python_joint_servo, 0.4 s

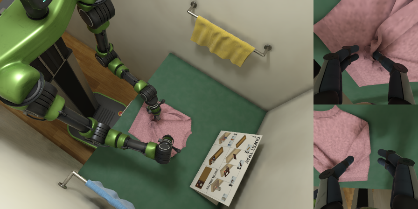R joints -5 23 84 40 -99 105, 600 -100 930, 0 0 -100, 0 -100 0, 56, tips 0 -37 146, 12 36 147, -12 36 147. L joints -19 -8 107 7 -59 170, 459 80 835, 0 0 -100, 88 -47 0, 32, tips 0 25 145, 12 -24 147, -12 -24 146. Torso joints 678. Base. Camera 537 -327 2170, -6 34 -94, 91 40 9
right.servo_j([-0.095, 0.402, 1.470, 0.707, -1.735, 1.840])
right.gripper.move(0.056)
right.move_thumb(0.000, -0.037, 0.146)
right.move_index(0.012, 0.036, 0.147)
right.move_middle(-0.012, 0.036, 0.147)
left.servo_j([-0.329, -0.132, 1.861, 0.119, -1.038, 2.960])
left.gripper.move(0.032)
left.move_thumb(0.000, 0.025, 0.145)
left.move_index(0.012, -0.024, 0.147)
left.move_middle(-0.012, -0.024, 0.146)
torso.move(0.678)
base.move(0.000, 0.000, 0.000)

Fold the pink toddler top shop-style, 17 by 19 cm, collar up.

right.servo_j([-0.092, 0.421, 1.407, 0.703, -1.703, 1.808])
right.gripper.move(0.044)
right.move_thumb(0.000, -0.031, 0.145)
right.move_index(0.012, 0.031, 0.146)
right.move_middle(-0.012, 0.032, 0.146)
left.servo_j([-0.343, -0.157, 1.960, 0.213, -1.135, 2.817])
